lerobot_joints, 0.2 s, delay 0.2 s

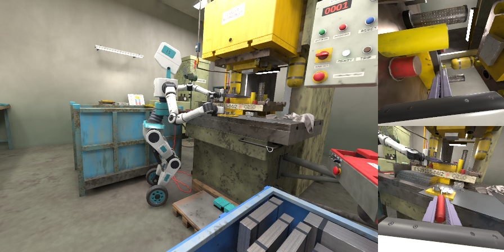R joints 2 35 54 84 -76 97 -67, 428 -482 817, 73 67 -14, 68 -73 0, 24. L joints 103 -7 -120 58 13 -50 24, 775 -88 968, 99 -16 0, 0 0 100, 2. Torso joints 296. Base. Camera -150 -1609 890, 27 95 -16, 96 -26 4
{"right_j1.pos": 2.1, "right_j2.pos": 34.7, "right_j3.pos": 53.9, "right_j4.pos": 84.3, "right_j5.pos": -76.1, "right_j6.pos": 97.1, "right_j7.pos": -67.3, "right_grip.pos": 18, "left_j1.pos": 103.0, "left_j2.pos": -7.2, "left_j3.pos": -120.2, "left_j4.pos": 58.0, "left_j5.pos": 13.1, "left_j6.pos": -50.3, "left_j7.pos": 24.4, "left_grip.pos": 2, "t1.pos": 295.9, "forward.pos": 0.0, "left.pos": 0.0, "turn_left.pos": 0.0}

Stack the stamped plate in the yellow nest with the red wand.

{"right_j1.pos": 2.2, "right_j2.pos": 34.2, "right_j3.pos": 53.3, "right_j4.pos": 82.7, "right_j5.pos": -76.4, "right_j6.pos": 97.0, "right_j7.pos": -69.4, "right_grip.pos": 0, "left_j1.pos": 102.5, "left_j2.pos": -7.5, "left_j3.pos": -120.3, "left_j4.pos": 56.3, "left_j5.pos": 12.9, "left_j6.pos": -49.4, "left_j7.pos": 24.3, "left_grip.pos": 0, "t1.pos": 296.0, "forward.pos": 0.1, "left.pos": 0.0, "turn_left.pos": 0.0}
